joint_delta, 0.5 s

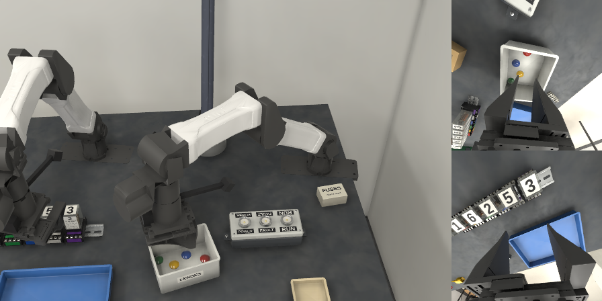R joints 0 27 72 83 90 5, 399 -292 118, -4 1 -100, 9 100 0, 75. L joints 43 52 36 90 91 -22, 396 16 92, 4 -1 -100, 91 42 3, 30. Camera 1069 170 969, -73 -8 -68, -10 99 -1

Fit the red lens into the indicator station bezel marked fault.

L498476589452498495500
